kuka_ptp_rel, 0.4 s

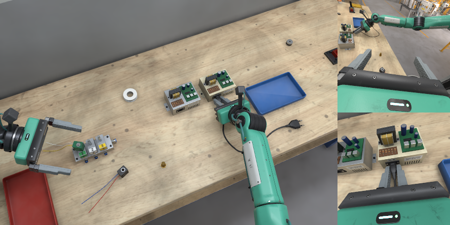R joints 64 -1 -52 31 -108 37 -36, 895 31 26, 57 56 -60, 71 -70 1, 16. L joints 4 55 17 115 -59 76 -46, 478 335 254, 27 -91 -30, -95 -31 7, 110. Torso joints 658. Camera 319 7 978, 43 17 -89, 37 -93 1

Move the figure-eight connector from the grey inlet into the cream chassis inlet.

R: PTP_REL {A1 -1.70, A2 3.07, A3 -1.59, A4 6.51, A5 -2.44, A6 0.57, A7 5.01}
R: GRIP(0.2)
L: PTP_REL {A1 -0.22, A2 0.02, A3 0.33, A4 0.27, A5 0.05, A6 0.00, A7 0.10}
